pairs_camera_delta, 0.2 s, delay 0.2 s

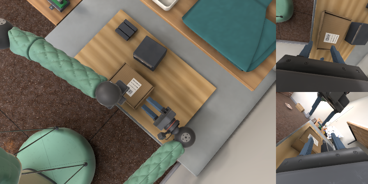R 39 50 1178, -75 -65 13, 28 -49 -83, 60. L -74 14 1169, 14 4 99, 65 -76 -6, 60. Base. Camera 1314, 0 -20 -98

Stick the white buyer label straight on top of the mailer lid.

done
